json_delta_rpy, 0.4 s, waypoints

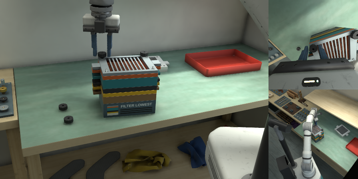R 382 535 976, 0 0 -100, -2 -100 0, 35. Camera -539 426 1302, 90 0 -45, 1 -100 3

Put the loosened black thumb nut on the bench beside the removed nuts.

{"arm": {"position": {"x": -0.1, "y": 0.1, "z": 0.2}, "rotation": {"roll": -0.2, "pitch": 0.3, "yaw": -53.0}}}
